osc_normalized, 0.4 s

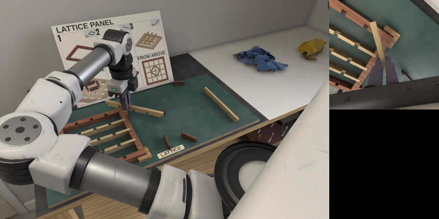R 711 -118 78, 0 0 -100, 45 -90 0, 8. Camera 233 204 567, 51 -55 -67, -72 -69 2

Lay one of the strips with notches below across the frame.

[0.045, 0.398, -0.043, -0.009, -0.004, -0.459, 1.00]
